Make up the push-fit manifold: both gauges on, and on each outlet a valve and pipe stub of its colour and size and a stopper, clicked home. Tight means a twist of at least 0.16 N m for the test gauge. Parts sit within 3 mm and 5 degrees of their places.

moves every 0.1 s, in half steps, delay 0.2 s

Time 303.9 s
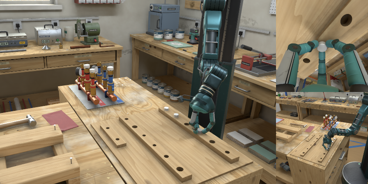C522 R570640494500600500578500562021t500482652i516509653m483510653e594596569

hold
Rt500532478m539477465
R500496500
R500482500
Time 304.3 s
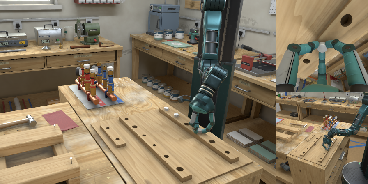C522 R570640494500600500578500562018t500484651i515509651m484509652e594596569

R496466499
R482450499500504500500
R462442499500510500500
R431442500500516500500
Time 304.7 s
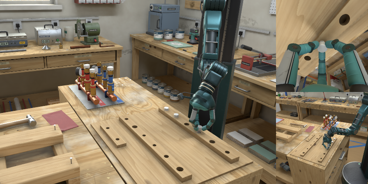C522 R570635494500600500578500562018t500484651i515509651m484509652e593595569

R406450503500522500500
R390456509500526500500
R389462516502526500500
R390464524500524500500
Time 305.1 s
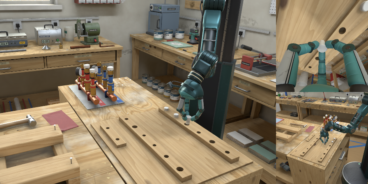C522 R555624494500600500586500552018t500484651i515509651m484509652e588592563

R393464529500524500500
R394466535500526502500
R394468539500526502500
R395468545500524502500
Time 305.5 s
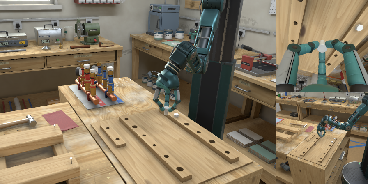C522 R532617499501600500593500536018t500484651i515509651m484509652e577587560

R398468551500524500500
R403470556500524500500
R406470562500524500500
R408470566500524502500
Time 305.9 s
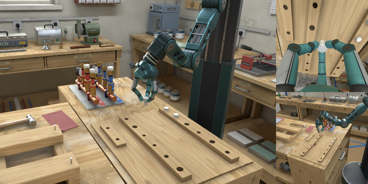C522 R511610509500600500598500519018t500484651i515509651m484509652e565582559

R411470569500524502500
R416472575502524500500
R418470578500524500500
R421470582500524502500
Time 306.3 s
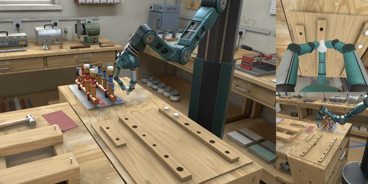C522 R492604522500600500600500502018t500484651i515509651m484509652e554577562

R425472585500522502500
R430474591500522500500
R435474594500522500500
R439474596502524500500
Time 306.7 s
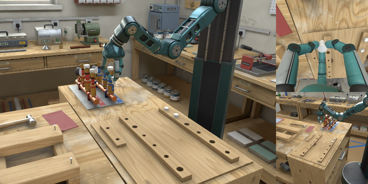C522 R476598539500600500599500485018t500484651i515509651m484509652e543571568

R443474599502524502500
R448476602500522502500
R452476604500522502500
R458476605500522500500
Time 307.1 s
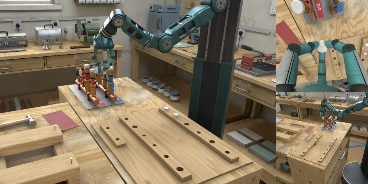C522 R463593559500600500595500469018t500484651i515509651m484509652e534566576

R463478608500522500500
R467480612500522500500
R472480613502522500500
R476482613502522502500
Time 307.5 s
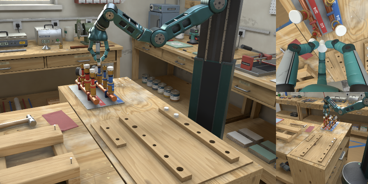C522 R454589581500600500589500454018t500484651i515509651m484509652e527561586

R480486614500522502500i461478465m540478464
R487492611500522500500
R493496606500520500500
R497506589502516500500
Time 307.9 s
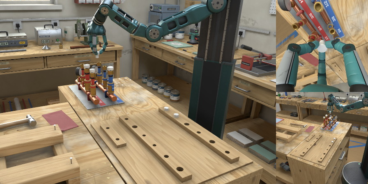C522 R449585605500600500581500441018t500484651i515509651m484509651e523557598

R498512569500514500500
R500518540
R503518520500504502500
R503512506
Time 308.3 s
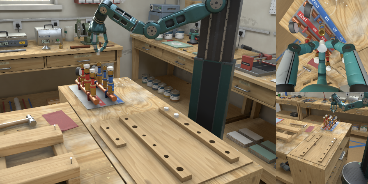C522 R448587622500600500573499432018t500484651i515509651m484509651e521555608

hold
R500500500
hold
R500504500
R500514500498500498500
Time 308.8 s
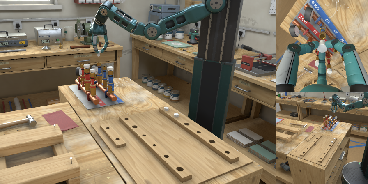C522 R448589623499600500573500431018t500484651i515509651m484509651e522557609

R500526502495500497500
R501530504
R501528504
R502524502
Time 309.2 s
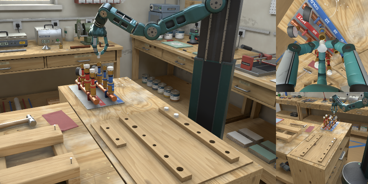C522 R448592623501600498573498431018t500484651i515509651m484509651e522557610

R502518500
R500516500
R500518498
R500520500
